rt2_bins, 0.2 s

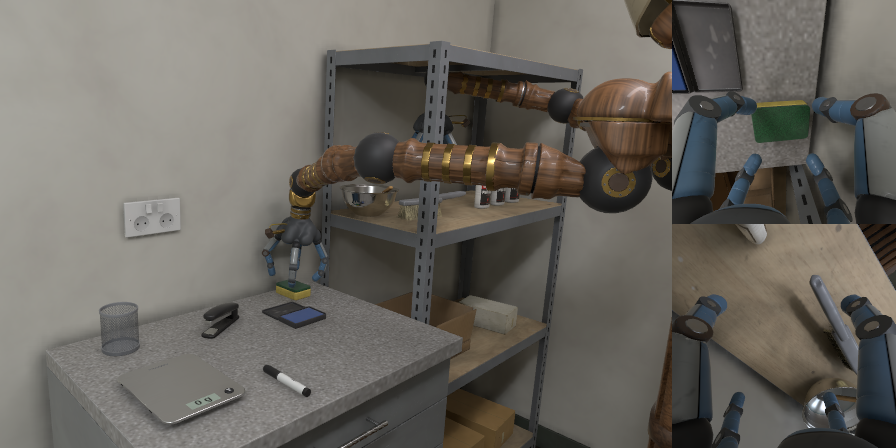R 815 -211 1251, 0 0 -100, 0 100 0, 195, tips 0 -110 179, 109 0 179, 0 109 179, -109 0 179. L 918 301 937, 13 0 -99, 70 71 9, 109, tips 0 65 179, 63 0 178, 0 -64 178, -64 0 178. Camera -247 1281 1417, 70 -69 -21, -70 -72 3

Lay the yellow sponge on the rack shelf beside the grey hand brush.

0 128 128 128 128 128 128 0 128 128 128 128 128 128 128 128 128 128 128 128 130 128 111 128 128 127 112 128 127 128 127 128 128 128 128 128 128 128 128
